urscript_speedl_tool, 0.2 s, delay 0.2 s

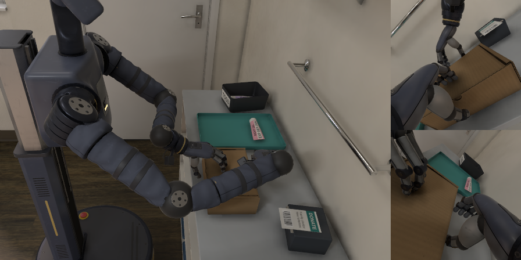R 260 758 799, 0 98 17, -1 -17 98, 56, tips 15 11 124, 21 82 125, 4 82 125, -12 83 122, -28 84 109. L 102 757 796, 38 92 2, -92 39 -5, 73, tips 16 -3 124, 21 -88 125, 4 -92 125, -13 -91 122, -28 -93 108. Base. Camera 1611, 4 59 81, 100 -6 0

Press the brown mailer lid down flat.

speedl(in_tool([-0.015, 0.008, -0.126, -0.10, -0.06, 0.30]), a=5) # right
rq_move(153) # right
set_thumb([0.001, 0.060, 0.000]) # right
set_index([0.000, -0.060, 0.000]) # right
set_middle([0.000, -0.060, 0.000]) # right
set_ring([0.000, -0.058, 0.000]) # right
set_little([0.000, -0.069, -0.001]) # right
speedl(in_tool([-0.005, -0.056, -0.126, 0.01, 0.01, 0.09]), a=5) # left
rq_move(82) # left
set_thumb([-0.004, -0.024, 0.000]) # left
set_index([0.000, 0.021, 0.001]) # left
set_middle([0.000, 0.000, 0.000]) # left
set_ring([0.000, 0.019, 0.000]) # left
set_little([-0.001, 0.017, 0.005]) # left
set_base([0.000, 0.000, 0.00])
